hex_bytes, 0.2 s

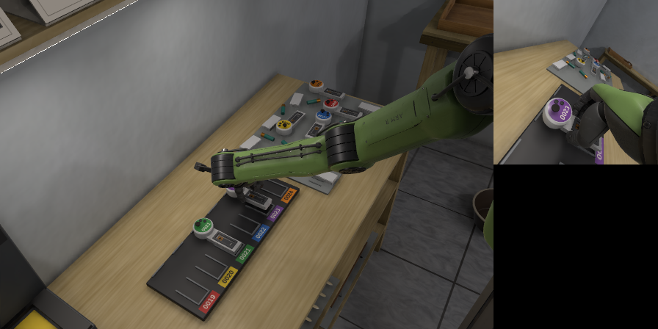R -42 869 783, -1 100 2, 54 -1 84, 29, tips 15 24 124, 23 67 126, 6 68 125, -10 43 55. Base. Camera 918, -4 70 72, 100 5 0

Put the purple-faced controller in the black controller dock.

7F37FD84681A7F8800DA7800800800800800800800800800800800800800800800
